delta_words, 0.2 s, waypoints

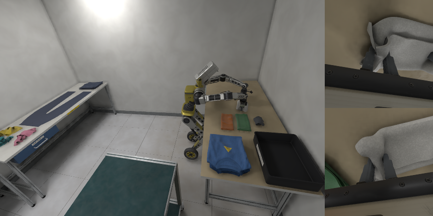R 801 1093 1500, 9 98 18, 45 -20 87, 20. L 871 1092 1650, -9 98 -18, -45 -20 -87, 19. Base. Camera 1913, -7 54 84, 99 13 0

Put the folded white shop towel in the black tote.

R right 2 down 1 away 3 tipaway 0 close 9 L left 1 down 1 near 3 tipaway 0 close 9 B500500500
